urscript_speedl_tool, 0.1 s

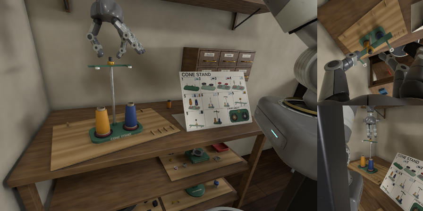R -190 39 624, 0 100 0, 100 0 -9, 50, tips 0 -38 176, 30 124 157, 0 36 178, -30 125 157. Base. Camera 1170, 2 38 93, 100 -5 0

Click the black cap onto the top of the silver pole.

speedl(in_tool([-0.034, 0.098, -0.098, 0.00, 0.00, 0.00]), a=5)
rq_move(170)
set_thumb([0.000, 0.000, 0.000])
set_index([0.000, 0.000, 0.000])
set_middle([0.000, 0.000, 0.000])
set_ring([0.000, 0.000, 0.000])
set_base([0.000, 0.000, 0.00])
